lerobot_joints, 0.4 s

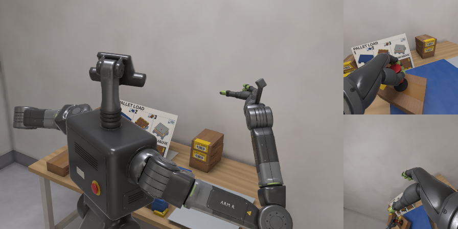R joints 61 52 -22 121 -96 49 -81, 432 -113 1392, 3 100 -3, 100 -3 -2, 96, tips 15 -12 123, 21 106 124, 4 106 125, -13 107 122, -28 104 102. L joints -60 64 39 113 57 -15 44, 367 476 947, 40 -34 -85, -88 -38 -27, 2, tips 22 -50 119, 23 -63 122, 5 -70 123, -10 -30 83, -18 -32 68. Torso joints 370. Base. Camera -536 -869 1832, 61 68 -41, 76 -65 5
{"right_j1.pos": 60.8, "right_j2.pos": 52.2, "right_j3.pos": -22.3, "right_j4.pos": 120.7, "right_j5.pos": -96.0, "right_j6.pos": 48.8, "right_j7.pos": -81.4, "right_grip.pos": 100, "right_thumb_x.pos": 14.9, "right_thumb_y.pos": -11.9, "right_thumb_z.pos": 123.1, "right_index_x.pos": 21.1, "right_index_y.pos": 105.6, "right_index_z.pos": 124.2, "right_middle_x.pos": 3.9, "right_middle_y.pos": 106.2, "right_middle_z.pos": 125.3, "right_ring_x.pos": -12.6, "right_ring_y.pos": 106.7, "right_ring_z.pos": 121.6, "right_little_x.pos": -28.1, "right_little_y.pos": 104.3, "right_little_z.pos": 102.2, "left_j1.pos": -60.4, "left_j2.pos": 64.4, "left_j3.pos": 38.7, "left_j4.pos": 112.6, "left_j5.pos": 57.3, "left_j6.pos": -14.7, "left_j7.pos": 44.4, "left_grip.pos": 2, "left_thumb_x.pos": 22.2, "left_thumb_y.pos": -49.7, "left_thumb_z.pos": 119.0, "left_index_x.pos": 22.5, "left_index_y.pos": -63.1, "left_index_z.pos": 122.2, "left_middle_x.pos": 5.2, "left_middle_y.pos": -70.2, "left_middle_z.pos": 123.5, "left_ring_x.pos": -9.6, "left_ring_y.pos": -29.6, "left_ring_z.pos": 83.1, "left_little_x.pos": -17.7, "left_little_y.pos": -32.4, "left_little_z.pos": 68.1, "t1.pos": 370.0, "forward.pos": 0.0, "left.pos": 0.0, "turn_left.pos": 0.0}

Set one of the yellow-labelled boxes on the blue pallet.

{"right_j1.pos": 60.7, "right_j2.pos": 52.3, "right_j3.pos": -22.2, "right_j4.pos": 120.7, "right_j5.pos": -95.8, "right_j6.pos": 48.8, "right_j7.pos": -81.4, "right_grip.pos": 100, "right_thumb_x.pos": 14.9, "right_thumb_y.pos": -11.9, "right_thumb_z.pos": 123.1, "right_index_x.pos": 21.1, "right_index_y.pos": 105.6, "right_index_z.pos": 124.3, "right_middle_x.pos": 3.9, "right_middle_y.pos": 106.2, "right_middle_z.pos": 125.3, "right_ring_x.pos": -12.6, "right_ring_y.pos": 106.7, "right_ring_z.pos": 121.6, "right_little_x.pos": -28.2, "right_little_y.pos": 104.3, "right_little_z.pos": 102.2, "left_j1.pos": -63.7, "left_j2.pos": 71.1, "left_j3.pos": 39.1, "left_j4.pos": 108.7, "left_j5.pos": 97.4, "left_j6.pos": -10.6, "left_j7.pos": 4.9, "left_grip.pos": 0, "left_thumb_x.pos": 14.5, "left_thumb_y.pos": -78.7, "left_thumb_z.pos": 97.9, "left_index_x.pos": 21.1, "left_index_y.pos": -47.9, "left_index_z.pos": 117.2, "left_middle_x.pos": 5.2, "left_middle_y.pos": -54.5, "left_middle_z.pos": 117.1, "left_ring_x.pos": -9.8, "left_ring_y.pos": -33.5, "left_ring_z.pos": 90.5, "left_little_x.pos": -18.2, "left_little_y.pos": -32.7, "left_little_z.pos": 67.8, "t1.pos": 369.8, "forward.pos": 0.0, "left.pos": 0.0, "turn_left.pos": 0.0}
